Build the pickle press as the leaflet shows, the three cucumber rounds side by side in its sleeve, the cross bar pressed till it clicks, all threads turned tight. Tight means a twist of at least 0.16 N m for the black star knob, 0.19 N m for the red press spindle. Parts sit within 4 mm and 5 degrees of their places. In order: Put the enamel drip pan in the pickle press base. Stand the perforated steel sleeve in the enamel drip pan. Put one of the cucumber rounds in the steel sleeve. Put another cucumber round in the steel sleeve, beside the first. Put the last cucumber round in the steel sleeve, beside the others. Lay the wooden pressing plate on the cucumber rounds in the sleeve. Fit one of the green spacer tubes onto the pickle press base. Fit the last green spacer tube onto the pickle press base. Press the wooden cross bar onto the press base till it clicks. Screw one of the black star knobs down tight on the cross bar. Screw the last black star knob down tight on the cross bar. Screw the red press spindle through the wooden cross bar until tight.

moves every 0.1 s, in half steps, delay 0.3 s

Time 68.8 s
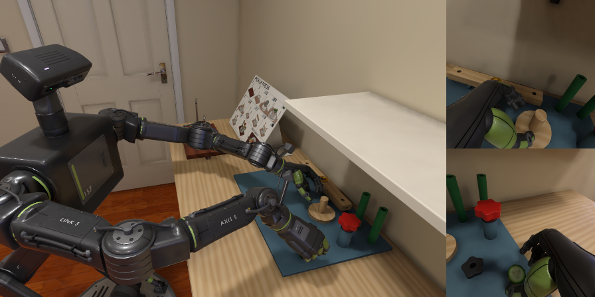C530 R557646375525591534581500442038t515510624i515583625m506544574r490540566l478539559e457599333 L574638421551568448429500430045t515483624i523423625m506424625r490459567l479461560e476619481

hold
R493508497t500506500i500494500
R491520497
R492526496
R496522498t501504500i500495500
R497512500i500496500
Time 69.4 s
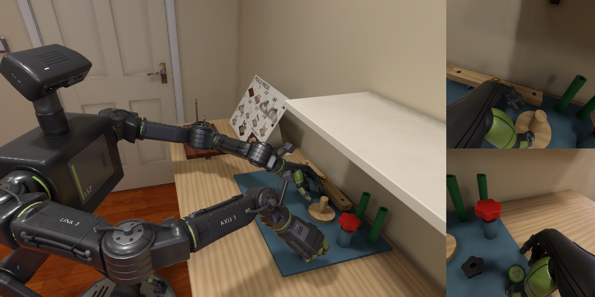C530 R556647375525591534581500442036t515511624i515582625m506544574r490540566l478539559e457600332 L574638421551568448429500430045t515483624i523423625m506424625r490459567l479461560e476619481

Rt500503500i500496500
Rt500504500i500496500
Rt500504500i500496500
Rt500504500i500496500
Rt500504500i500496500
